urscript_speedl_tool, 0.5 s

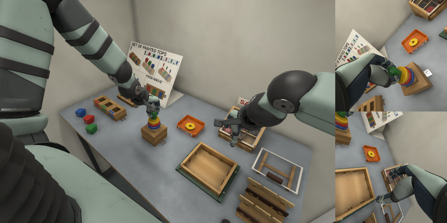R 202 379 350, 0 100 -1, 17 1 99, 64, tips 13 1 105, 20 77 105, 5 77 105, -8 34 55. L -59 437 513, 0 100 -1, -49 -1 -87, 18, tips 13 -25 104, 19 -56 105, 4 -54 105, -10 -50 102. Base. Camera 577, 0 63 77, 100 0 0

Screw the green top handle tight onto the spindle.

speedl(in_tool([0.002, 0.000, 0.000, 0.00, 0.00, 0.00]), a=5) # right
rq_move(52) # right
set_thumb([0.000, 0.000, 0.000]) # right
set_index([0.000, 0.000, 0.000]) # right
set_middle([0.000, 0.000, 0.000]) # right
set_ring([0.000, 0.000, 0.000]) # right
speedl(in_tool([0.001, 0.000, 0.000, 0.01, 0.00, 1.92]), a=5) # left
rq_move(244) # left
set_thumb([0.000, 0.000, 0.000]) # left
set_index([0.000, 0.000, 0.000]) # left
set_middle([0.000, 0.000, 0.000]) # left
set_ring([0.000, 0.000, 0.000]) # left
set_base([0.000, 0.000, 0.000])
